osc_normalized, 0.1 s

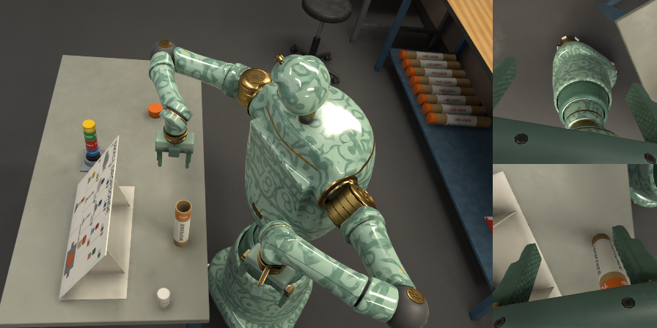R 342 -220 239, 0 0 -100, -88 47 0, 72. L 344 286 327, 0 0 -100, 36 -93 0, 110. Base. Camera 785 649 1409, -42 -50 -76, -85 50 15

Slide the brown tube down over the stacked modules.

[0.019, 0.138, -0.001, 0.000, 0.000, 0.000, -0.32, 0.000, 0.000, 0.000, 0.000, 0.000, 0.000, -1.00, 0.000, 0.000, 0.000]
